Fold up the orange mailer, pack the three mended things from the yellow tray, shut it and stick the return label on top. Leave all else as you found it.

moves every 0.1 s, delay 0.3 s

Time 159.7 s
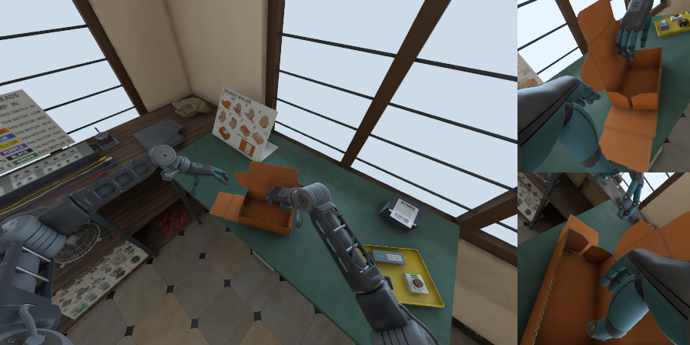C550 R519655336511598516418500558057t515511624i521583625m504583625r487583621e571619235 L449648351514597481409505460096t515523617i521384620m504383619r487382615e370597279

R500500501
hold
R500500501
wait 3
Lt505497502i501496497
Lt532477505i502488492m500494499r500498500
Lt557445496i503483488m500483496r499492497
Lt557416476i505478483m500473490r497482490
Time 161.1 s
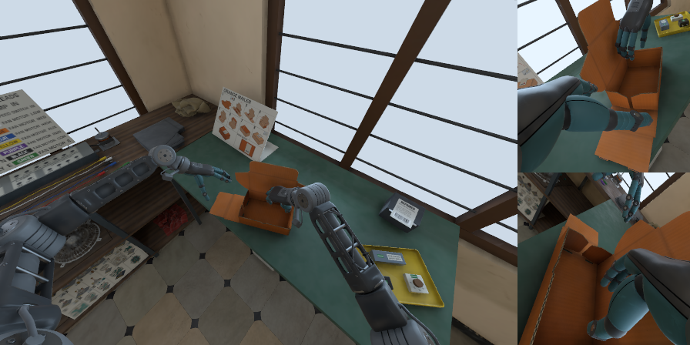C550 R519655336511598516418500558057t515511624i521583625m504583625r487583621e571619235 L449648351514597481409505460067t583441599i526363605m504356610r484365606e370597279

Lt493501506i501504504m500525518r500508506
Lt490510514i502514512m500581519r503554521
Lt481517517i503519514m501607480r506596495
Lt476517512i502520512m501581442r507590454
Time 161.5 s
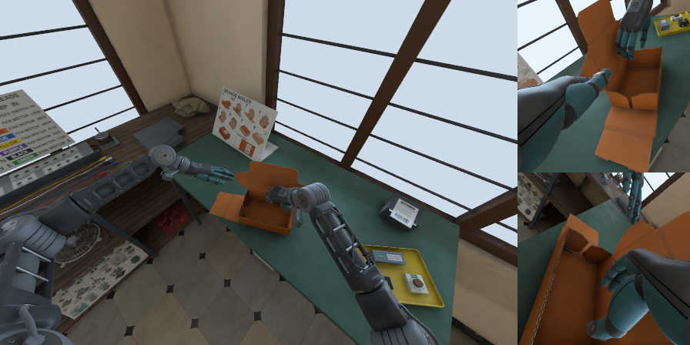C550 R519655336511598516418500558057t515511624i521583625m504583625r487583621e571619235 L449648351514597481409505460028t562400577i527362603m505353608r483360601e370597279

Lt481511506i501514507r503549443
Lt489504500r501510465
Lt496503499i500501499m500499493
Lt499503500i500498498r500499494
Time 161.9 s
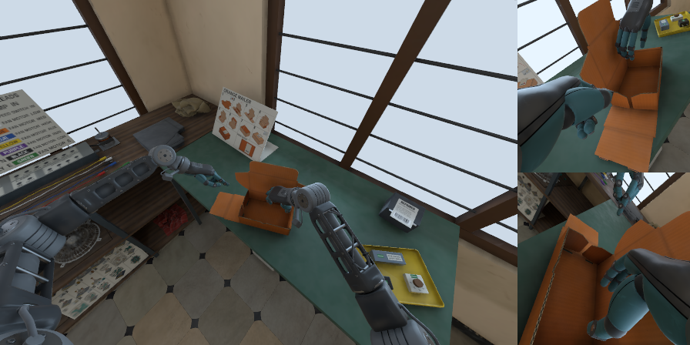C550 R519655336511598516418500558057t515511624i521583625m504583625r487583621e571619235 L449648351514597481409505460000t536419595i529389622m506460571r490463573e370597279

R500505500 L497502501502502500500t500501499i500498498m500500499
R500513500 L491506502505505501500t500501500i500497498
R500525500 L485512503509508501500i501496498
R500537500 L479516504513511501500
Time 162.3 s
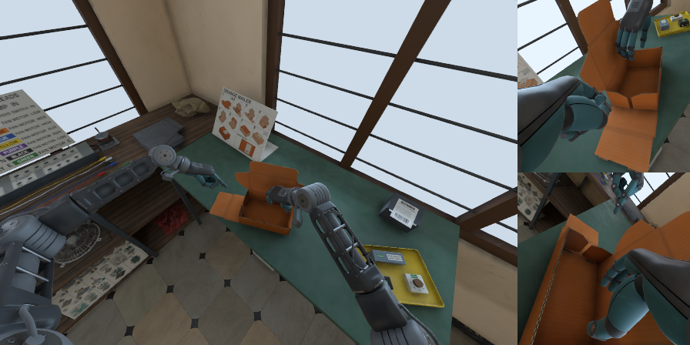C550 R519656336511598516418500558057t515511624i521583625m504583625r487583621e570619235 L449649352514597481408506461000t533422594i528394624m506459564r490463560e370597279

R500544499 L476518505515513502500
R500543499 L475518505515514502500
R501535500 L476519505515514502500
R501525500 L476519506515514502500
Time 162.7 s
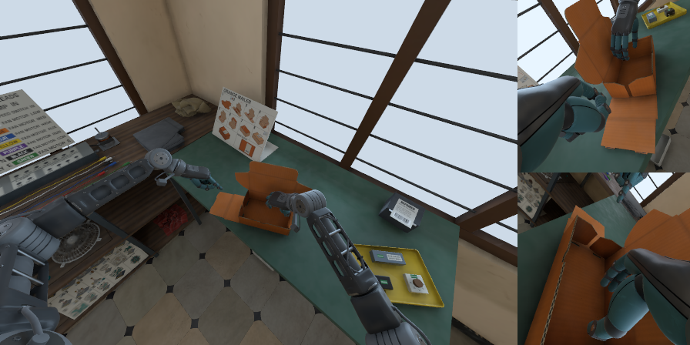C550 R519669336511598516418500558057t515511624i521583625m504583625r487583621e568622233 L441654354510599496403509475000t533422594i529394624m506460564r490462559e368596277

R500515500 L476524506515514502500
R501513498 L477531505514513501500e500510494
Ri500504501 L482537503511510501500e503515495
Rt501503501i500505501 L490537501
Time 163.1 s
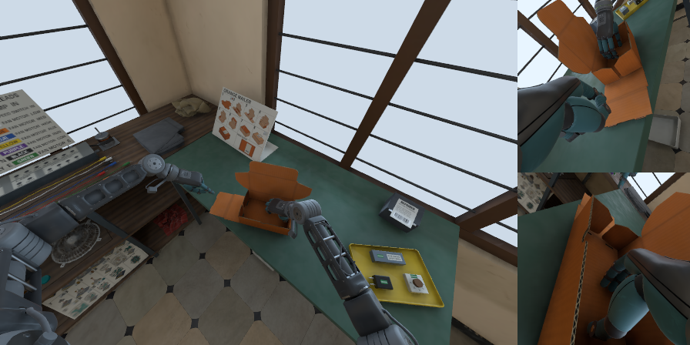C550 R519678337511598517418499557058t515509624i521580625m504583625r487583621e565625233 L431663357509599515401510497000t533422594i529394624m506460564r490462559e366597274

Ri500506501 L497528500
Rt501504501 L500514499
Rt501504501i500507501
hold
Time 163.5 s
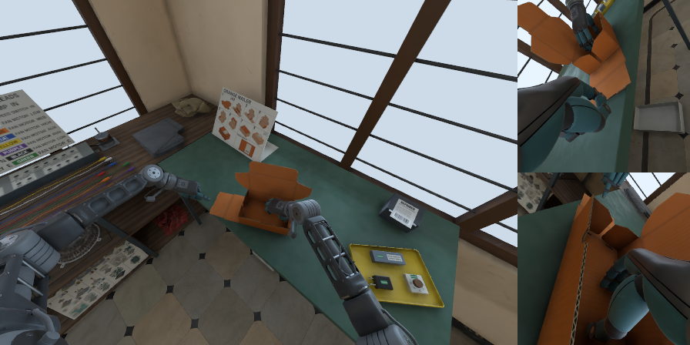C550 R519677337511598517418499557058t514509624i521580625m504583625r487583621e565624233 L427676358510597523401509507000t533422594i529394624m506460564r490462559e368604272

Ri500508500
Rt501504500i500509500
R502514498
Rt501504500 L499499500
Ri500508500 L498499500
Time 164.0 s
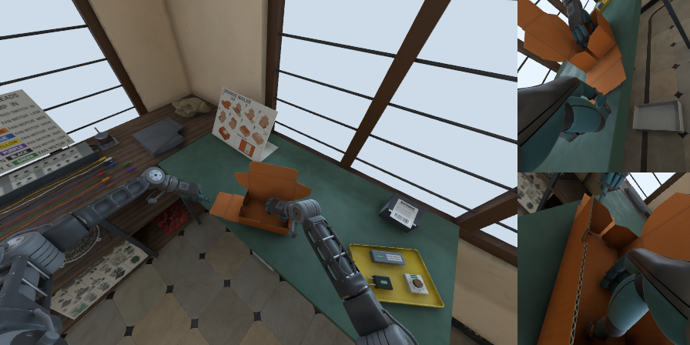C550 R519677337511598516418500557058t515509625i521581625m504583625r487583621e565624233 L427677358510597523401509506000t533422594i529394624m506460564r490462559e368605272

hold
Rt501505500
Ri501507500 L499500500
hold
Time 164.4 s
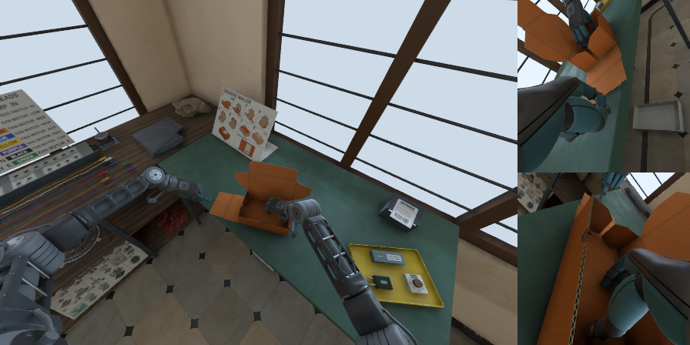C550 R519677337511598516418500557059t515509625i521583625m504583625r487583621e565624233 L426677358510597523401509506000t533422594i529394624m506460564r490462559e368605272

hold
L500504499
Ri500506501 L500507498
Rt500505500 L500509498
L500508498
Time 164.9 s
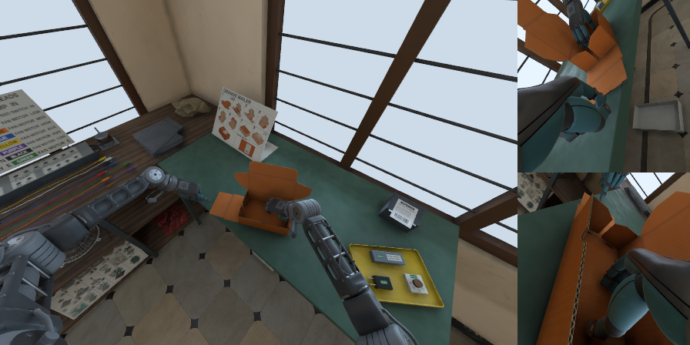C550 R519677337511598516418500558059t516510624i521584625m504583625r487583621e565624233 L426677358510597523401509506000t533422594i529394624m506460564r490462559e369605272

L502505498
L505503497i500496497
Rt500506500 L508502496i500496497
L508502496i501496496
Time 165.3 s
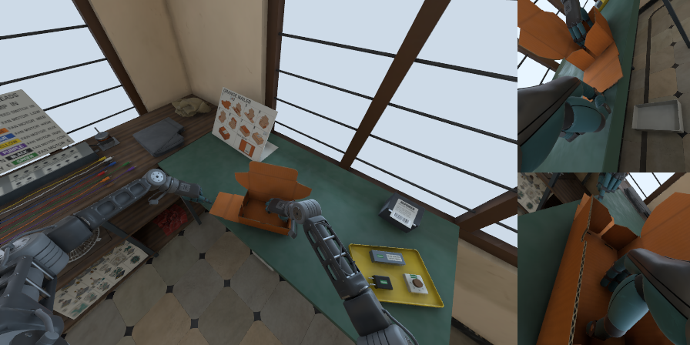C550 R519677337510598517418499557059t515510624i521583626m504583625r487583621e565624233 L427680358510597523401509506000t533422594i528394624m506460564r490462559e370607272

Ri501507499 L505502497
L502502498500500499500i502495495
L501501497498499493500i502494496
Rt499507500 L501499497496498487500i502496497
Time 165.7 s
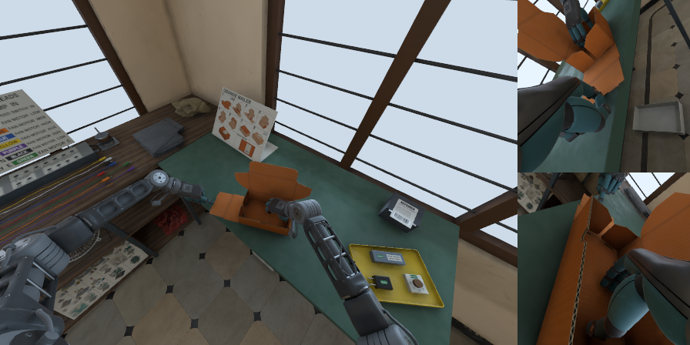C550 R519677337510598517418499557059t515509624i521583626m504583625r487583621e565624233 L430680357510597523401509506000t533422594i528394623m506460564r490462559e370607272

Ri500505500 L501499496495497483500i502495497
L502500496495497481500i502493497
L503502495495498481500i502492498
Ri500504501 L506502495495498481500
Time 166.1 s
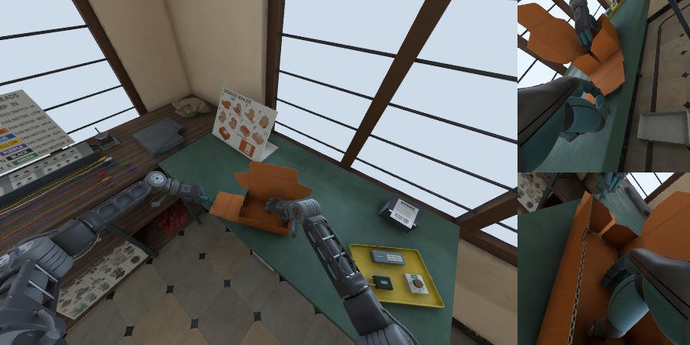C550 R519677337511598516418500558059t515509624i521585625m504583625r487583621e565624233 L431680357524595520403524503000t533422594i528395620m506460564r490462559e371611270

Ri501504501 L513502494494497485500i503491498e511515497
Rt499508500 L520503492494496489500e507511497
Rt500508500 L527506491495496495500i503490498e504507496
L533510489495496500500
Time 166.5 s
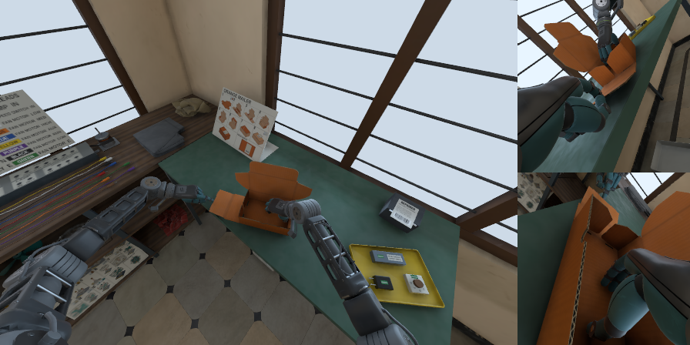C550 R519677337511598516418499558059t514509624i521583625m504583625r487583621e565624233 L433680355546588515412547496000t533422594i527397621m506460564r490462559e376619268

Rt502506500 L531508490496496503500i501496499
Rt503503500 L528505492496496503500i500499500
Rt503503500 L529501491498497501500i500499500
Rt503503500 L531496490499498499500
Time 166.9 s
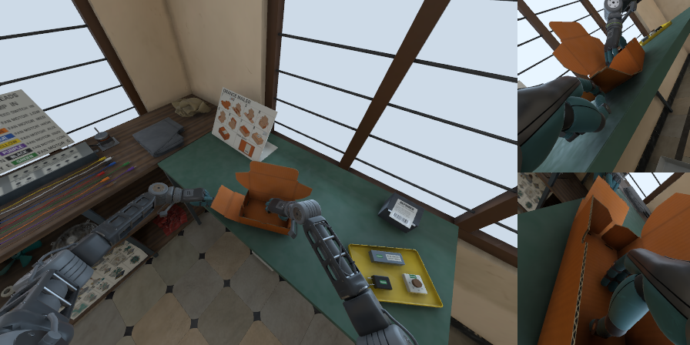C550 R519678337511598517418499558055t513514624i521585626m504583625r487583621e565625233 L444683352548587512414549488000t533422594i530387619m506460564r490462559e377622267

Rt504502500i502504500 L528487491500499497500i500497499
Ri502503500 L525481492500500497500i500498500e497497500
Rt504501500 L525482491e497496502
Rt504501501 L523487492i500499500e499497503
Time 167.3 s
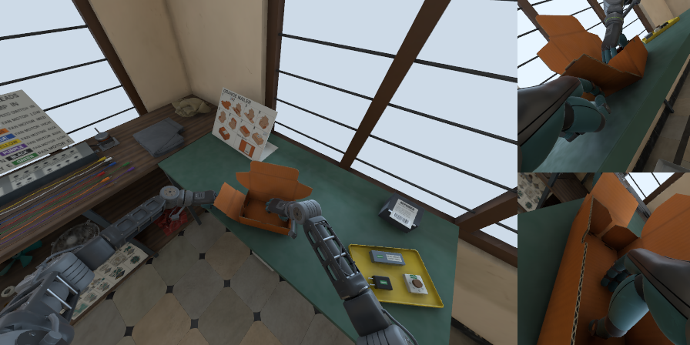C550 R519678337511598517418499558056t513513624i521584626m504583625r487583621e565625233 L456681349548587511415550484000t533422594i530387620m506460564r490462559e377623266

Rt504501501 L504496497e499499501
L479502504i501497499e496497499
Rt505500501i501503500 L456504510500500501500e492493498
L446500513500500503500e490488500
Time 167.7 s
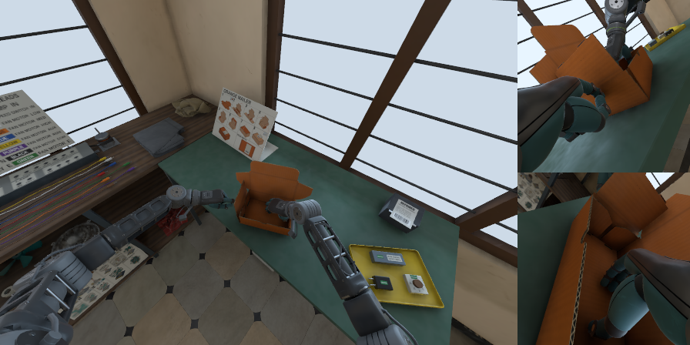C550 R519678337511598517418499558056t514512624i521584625m504583625r487583621e565624233 L464675347549586512415551484000t533422594i529389621m506460564r490462559e376622266

Rt505500500 L443493513499500506500i500501500e486480503
Rt505499500 L444487512498500508500e484474506
L450484511498500509500i499502500
L460486509498500508500i499503501
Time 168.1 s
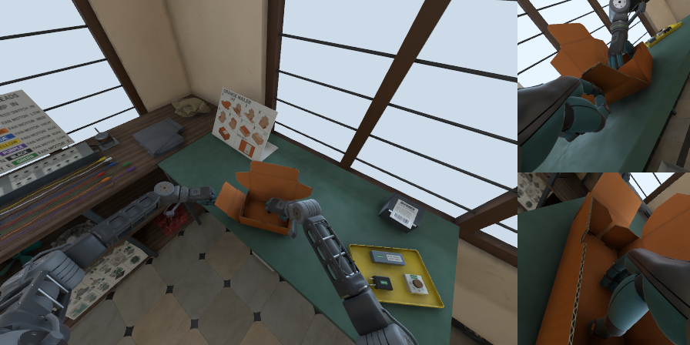C550 R519677337511598517418500558056t514512625i521584625m504583625r487583621e565624233 L445675352546588511413547484000t533422594i530387621m506460564r490462559e372617266

Rt505499501i500503501 L477492504499500506500
Rt506499501 L491498500
hold
hold
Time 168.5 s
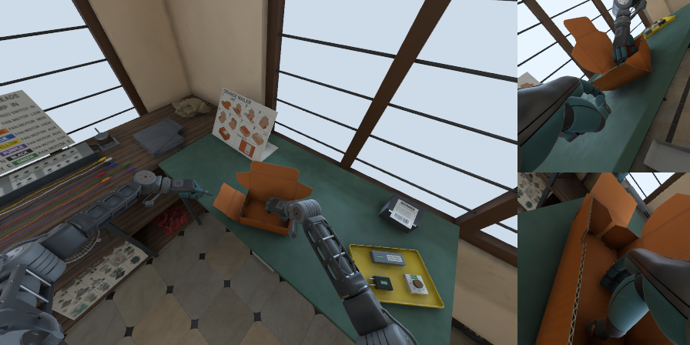C550 R519678337511598517418499557057t514511624i521583625m504583625r487583621e565624233 L429670356537593509409538483000t533422594i529390621m506460564r490462559e368608268

Rt506498500i501504500
Rt507498500
hold
Ri500505500 L500502497
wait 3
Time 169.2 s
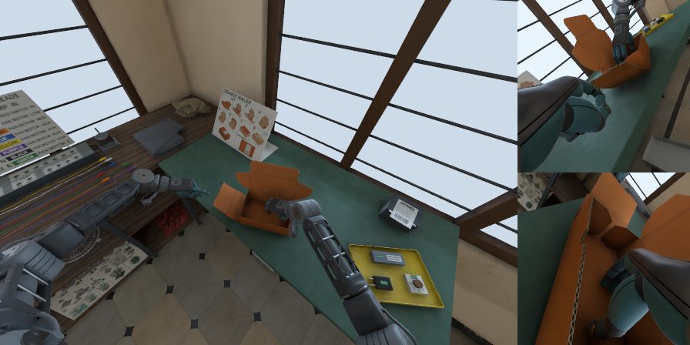C550 R519677337511598517418499557057t514511624i521583625m504583625r487583621e565624233 L428670356536593510409537483000t533422594i529391622m506460564r490462559e368608268

Rt507497500
Lt500505507i499500500m500501503
Rt508497500 Lt498521520i497501501m500500521r500504511
Rt508497501 Lt491556532i494505503m499477551r499494542
Lt485577523i494504502m499446555r498459561
Ri501506500 Lt487561510i495504502m499436537r497432549
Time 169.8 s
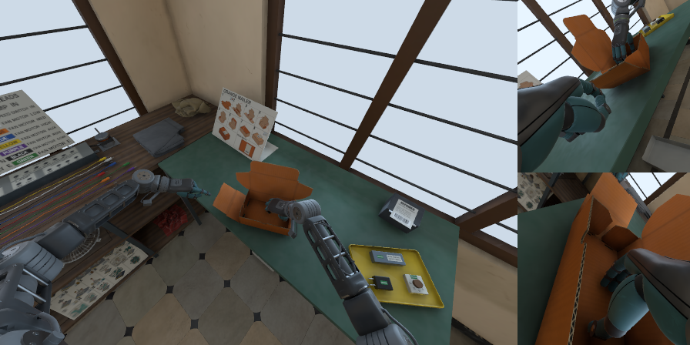C550 R519678337511598517418499557057t514511624i521583625m504583625r487583621e565624233 L429670356536593510409537483000t533424598i528390622m506461566r490463559e368608268

Lt490536498i498500500r499443521
Rt509497500 L499501498t495518496
Lm500493499r500486498
Ri500504500 Lt499506498
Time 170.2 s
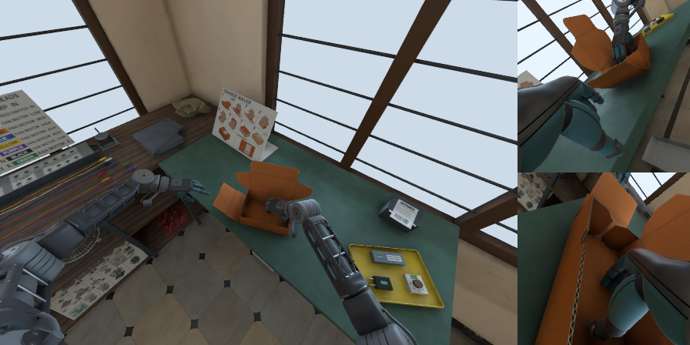C550 R519677337511598517418499557057t514511624i521584625m504583625r487583621e565624233 L428670356536593510409537483083t519498626i521394624m504406626r488416624e368608268

hold
Ri500502501 Lt499500500i500499500m500501500r500500499
Rt509497501 L501501498501500500500m500501500
Ri500501501 L503501498503500501500t500497501i500502500m500503500r500503500
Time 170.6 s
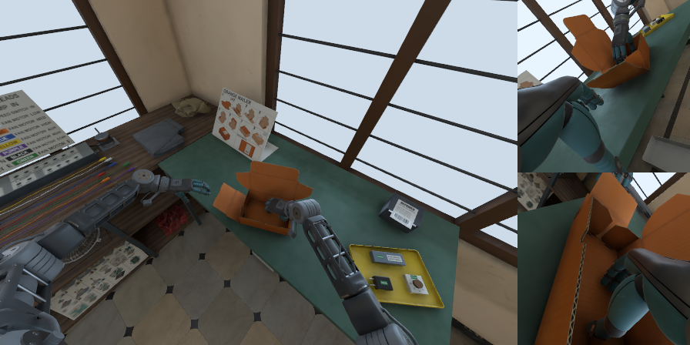C550 R519678337511598517418499557059t515511624i521585625m504583625r487583621e565624233 L428670356536593510409537483096t515511623i521396625m504394625r488394622e368608268

L507501499507499503500
Rt503501500 L511500500511498505500t500496501i500503501m500503500r500503500
Rt499507500i500499500m500498500 L515501500513498506500t500494501i500503501m500501500r500504500
Rt499513499i500495500m500497500 L516501501514498506500t500497500i500502500m500502500r500502500e494494495
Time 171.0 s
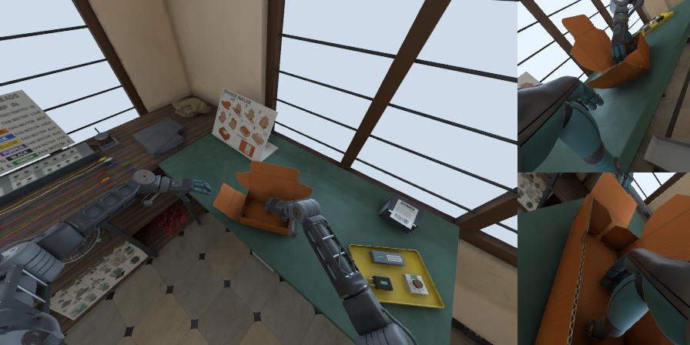C550 R519677337511598517418500557060t517509625i521584626m504583625r487583621e565624233 L430670356534593514408536485096t515510624i521398625m504397625r488396622e367608267

Rt499516498i500493499m500496499 L516500502515498506500t500496500i500504500m500505500r500504500
Rt500514499m500498500 L516500502515498507500t500497500i500504499m500506500r500505500
Rt501509500i501493500 L520500499513498506500t500499500i500502500m500501500
Rt501503500i501494500m500502500 L526500495509498503500t500493501i500502501m500501501
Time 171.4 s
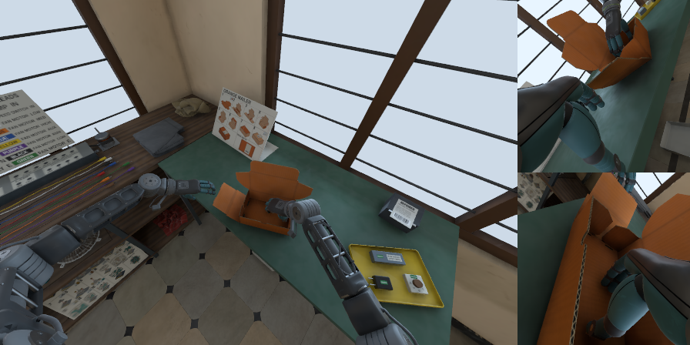C550 R519677337511598517418500558056t515512624i520585626m504580625r487583621e565624233 L436670358526591533406531488089t515505624i521401626m504399625r488400622e365606265

Rt502499500i501496500m500502500 L528495493505500500500t500499500i500501500m500502500
Rt501497500i501497500m500502500 L527487493503501498500i500501500
Rt501497501i501498500 L525480493504503495500m500502500
Rt501496501m500501500 L524477494505504492500
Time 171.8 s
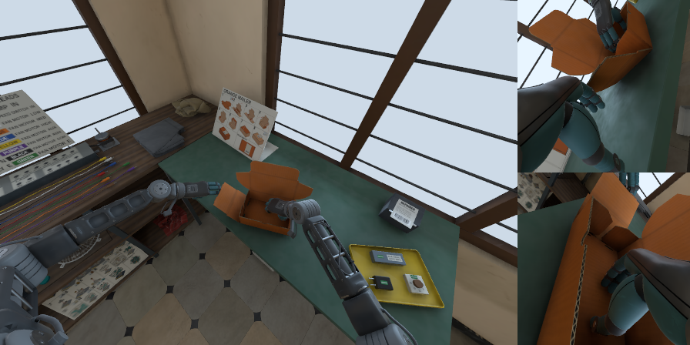C550 R519677337511598517418499558050t514517624i520583625m504581625r487583621e565624233 L445669358520587546404527491081t515500625i521405626m504403626r488404622e364604266

Ri501499500 L525480494507505489500e507522491
Rt501495501m500501500 L528484494509506488500m499500500e514534487
L531490493509506487500e520542486
L533494492508506488500e525543487
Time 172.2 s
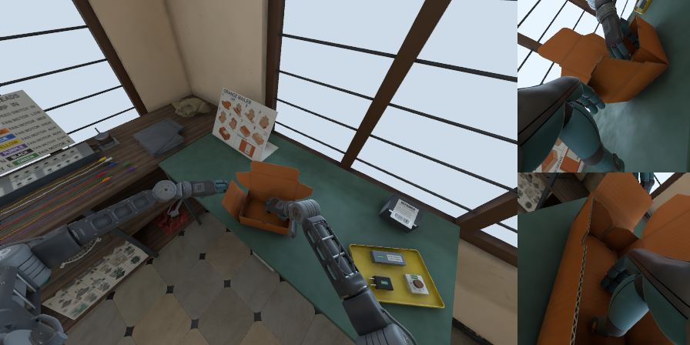C550 R518678337511598517418499558051t514517624i520583625m504582625r487583621e565624233 L456660356531581551407537498082t515502624i521405626m504405626r488404622e366608264

Ri501500501 L534499493507504488500e528539489
L535503492507503489500t500499500i500501500r500501500e531537490
L534508491506503490500e533535490
L532511492505503491500t500497500m501502500r500502500e534532490
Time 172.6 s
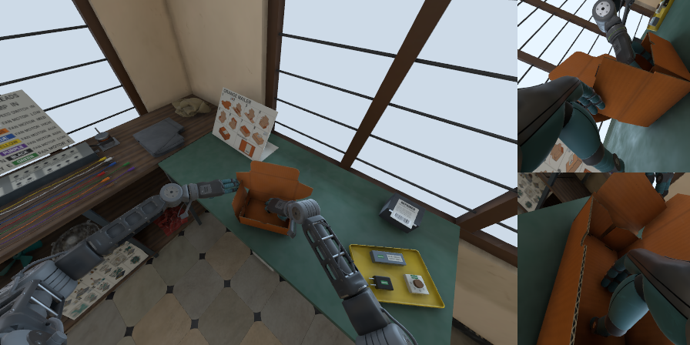C550 R518677337511598517418499558051t514516624i520583625m504583625r487583621e565624233 L470656355548567557415552510081t515502624i521405626m503405626r488404622e375624259

L526510493503502492500t500496501m501501500r500503500e529524492
L519510494501501495500t500492501i501501500m500503500r500506500
L512509495500500497500t500488500i501505500m500504499
Ri501500500 L510509496499500498500t500488500m500504500
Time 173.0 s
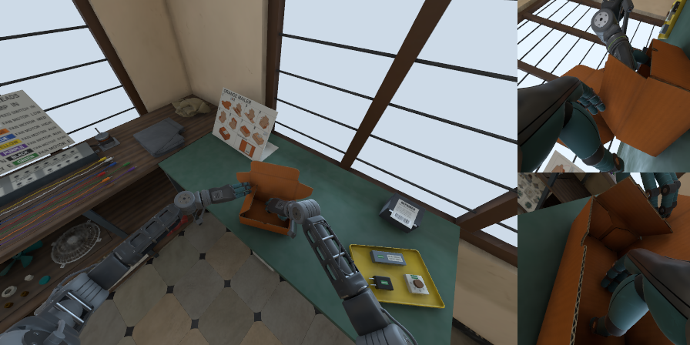C550 R518677337511598517418499558051t514516624i520582625m504583625r487583621e565624233 L483658352558556559423562517076t515499625i520409626m504406625r488406622e388637255

L509509496500500501500t500491500i500505500m500504500r500503500
L508508496501500505500t500491499i500507500m500506500r500505500
L507507497502500511500t500493499i500507500m500507500
L507507497503500517500t501491498i501509499m500508499r499505500
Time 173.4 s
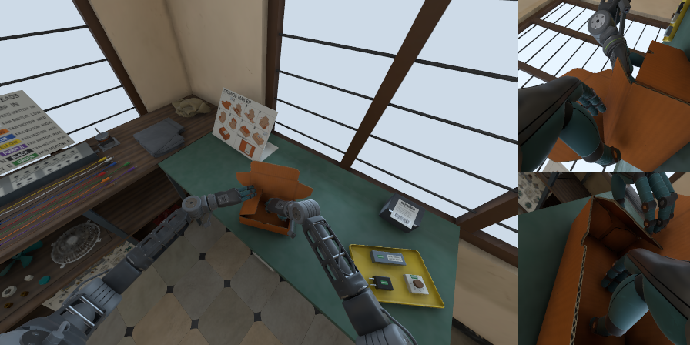C550 R518677337511598517418499558051t514517624i520583625m504583625r487583621e565624233 L487661351560554559425564517059t515486625i520413626m504411625r488411622e392640254

L506507497504500520500r499506500
L506509497504500521500t502490499i501509499m500506500r500508500e475459539
L505511497504500520500e482457540
L503512496504500519500t503492499i500505500m500502500e491466532
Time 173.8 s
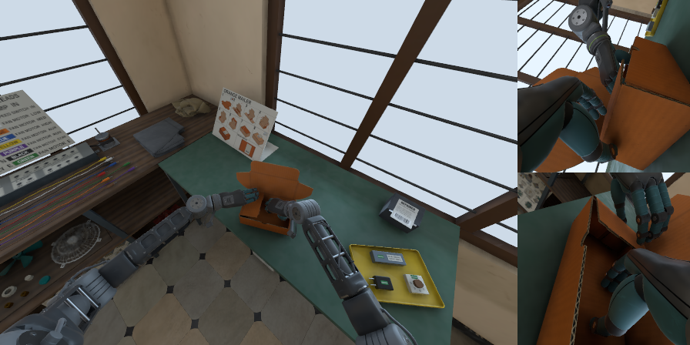C550 R518678337511598517418499558051t514516624i520582625m504583625r487583621e565624233 L489664351548563562414547519046t514481624i521420625m504419624r487418622e386632262

L502512496504501517500t504491499m500501500e500485518
L502512496503500515500t504488498i500507499m500505499r500505500e506501507
L500512497502500513500i500507499e508507501
L500511497501500511500t503489498i500506499m500505499r500505500
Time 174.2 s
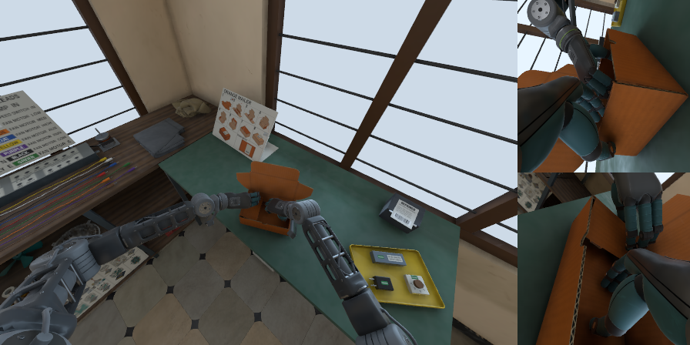C550 R518678337511598517418499558051t514516624i520582625m504583625r487583621e565624233 L489667351530568566405521522039t513478623i521424625m504423625r488424622e381619275

L499510497501500509500t503489498i500505500m500503500r500504500
L499509497500500506500t503490498i500505500m500503500
L498508497t503490498r500502500
L498507498499500500500t503490498i501505499m500503500r500503500
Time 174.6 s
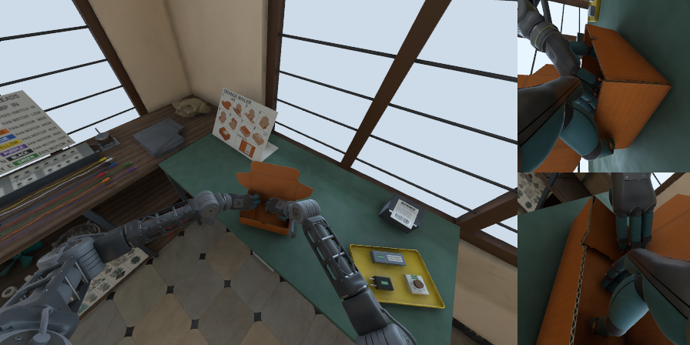C550 R518678337511598517418499558051t514516624i520582625m504583625r487583621e565624233 L488671351519570569403505522029t514473623i520430624m504429624r488430622e383621275

L498506498499500498500i501505499
L498505497499500496500m500502500r500503500
L498505497t502492498i500505499m500502500
Lm500502500r500502500
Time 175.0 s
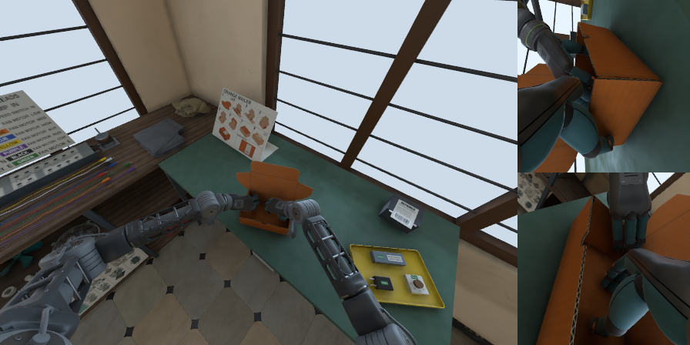C550 R518678337511598517418499558051t514516624i520582625m504583625r487583621e565624233 L487672352518570569403504522022t514469622i521433624m504432624r488433622e383621275

Lt502493499i500505499
Li500506499m500501500
Lm500501500r500501500
L500504497501500501500t503487496i500510498m500503499
L499503496508500503500t504476490i500516495m500506498
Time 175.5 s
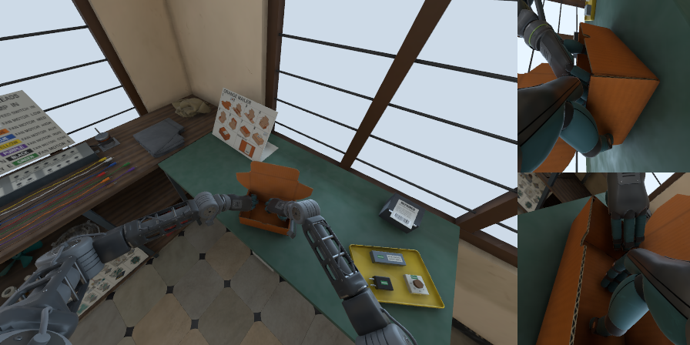C550 R518678337511598517418499558051t514516624i520582625m504583625r487583621e565624233 L487672352520570569403507522019t514467623i521433624m504434624r488436622e382620275

L499503496512499504500t504473489i499518495m500507498
L499503496509499503500t504473488i499519494m500507498r500501500
Lt504473488i499520494m500507498r500502500
Lt504472488i500520494m500507498r500503500
Li500520494m501507498
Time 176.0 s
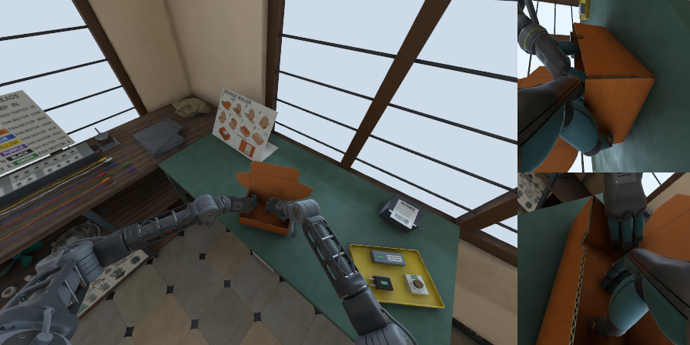C550 R518678337511598517418499558051t514516624i520582625m504583625r487583621e565624233 L487672352518562576402501522016t515466623i520433625m504436624r488436622e382624271

Lt503471487
L499502498
L499499498
L500497498
L500496498
L500497498
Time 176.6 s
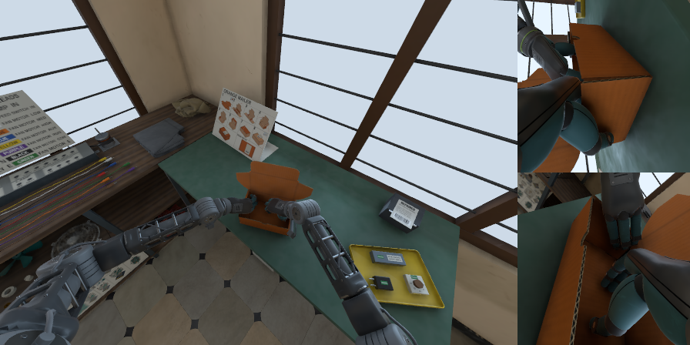C550 R518678337511598517418499558051t514516624i520583625m504583625r487583621e565624233 L486672351518562577402501522015t515466623i520434625m505437624r488439622e382623271

Lt501473488
Lt500480492i500515495m500505498
Lt499482493i500513496
hold
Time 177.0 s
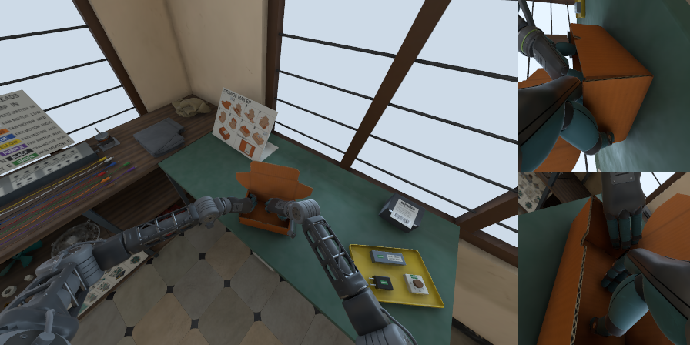C550 R518677337511598517418499558051t513516624i520582625m504583625r487583621e565624233 L486671351517562576402500522014t516465623i521435625m505437624r488439622e382623271

Lt499479491i499514495
Lt500475490i499515495m500505498
L500498498t500472487i499518493m500506497
L500495498
L501494498t500471486i498520493m500509497r500503500
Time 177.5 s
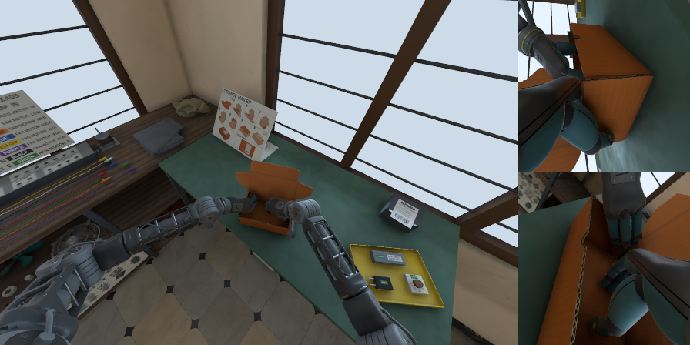C550 R518677337511598517418499558051t513516624i520582625m504583625r487583621e565624233 L486671351517562577402500522013t516465623i522436625m505438624r488439622e382623271

Lt500472487i498518494
L502496498
Lt499473487m500507497r500506498
Lm500508497
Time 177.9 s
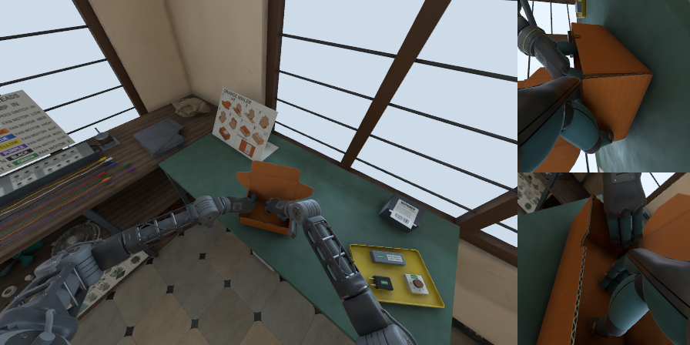C550 R518677337510598518418498557052t513515624i520581625m504583625r487583621e565625232 L486670352517562577402500522004t516461622i521443623m505441623r488440622e382623271

L501497498t499472487i499513495r501506497
hold
R503514495 Lt499473487
R503506495 L500501499t497478490i500510496m500506497r500504498
R503493495 L500507499t496482492i500508497m500505498
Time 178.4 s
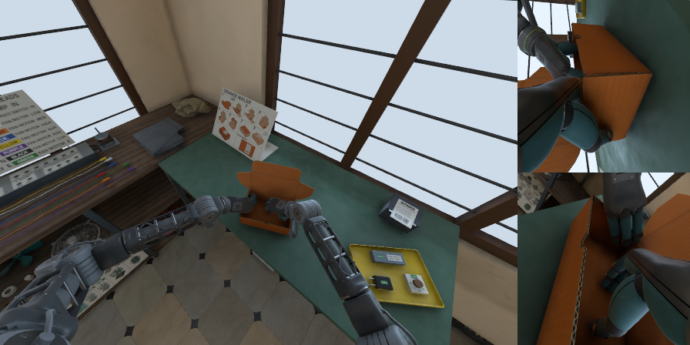C550 R519677337509598518418497557054t513513624i520581625m504583625r487583621e565625232 L486670351517562577402500522004t516461623i520443624m505442624r488441621e382623271

R503473497 L500512499t496484493i500507498m500504498r500503499
R502451501t501498500i501500500m500501500 L499515499t496486494i500506498
R502447503 L498514500t496490496i500505499m500503499r500502499
R502457501 L498515499t498489496i500506498
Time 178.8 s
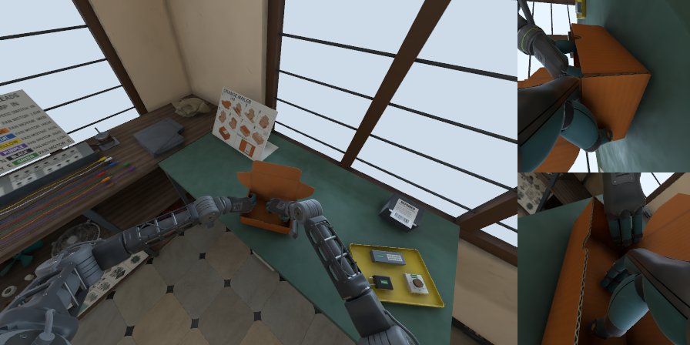C550 R519673336511598516418500558056t514512624i521583625m504583625r487583621e567624233 L487672351518562577402500522004t514461623i521442624m504442624r487441621e382623272

R501476499 L497516498t501489496
R500490499 L497518498t502489497
L496520498t507488496m500503499r501501500
R500500499 L496523498
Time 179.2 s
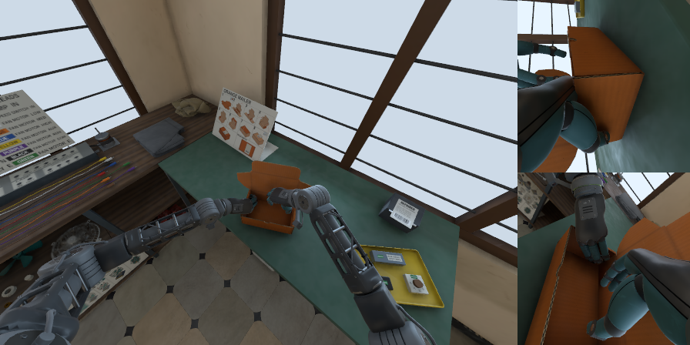C550 R520656337511598516418500558058t515510624i521583625m504583625r487583621e570619235 L487673352518561577402501522005t510461622i521442625m504441624r487441621e383624271

L496524498
L495527498
hold
L495526497
